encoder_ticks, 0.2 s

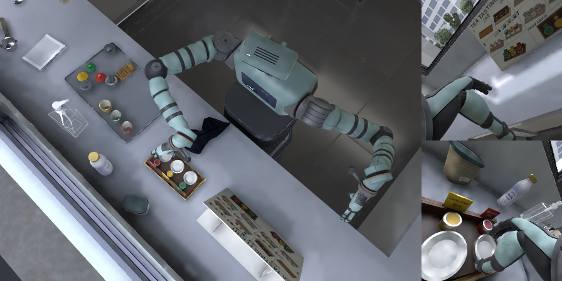R joints 102 46 -86 99 100 -116 155, 575 -120 40, 0 0 -100, 76 -65 0, 56, tips 13 6 104, 18 73 105, 3 75 105. L joints -35 57 80 124 118 -109 48, 253 563 144, 0 -1 -100, -94 -34 0, 81, tips 13 10 103, 18 -89 104, 3 -89 105. Torso joints 170. Base. Camera 781 306 1479, -26 -22 -94, -68 73 2
3206,2570,1074,3177,3186,729,3814,56,13,6,104,18,73,105,3,75,105,1649,2694,2963,3456,3385,808,2592,81,13,10,103,18,-89,104,3,-89,105,170,0,0,2048

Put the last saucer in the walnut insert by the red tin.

3223,2588,1081,3185,3208,721,3803,67,13,-1,104,18,79,105,3,80,105,1649,2694,2963,3456,3385,808,2592,81,13,10,103,18,-89,104,3,-89,105,170,0,0,2048
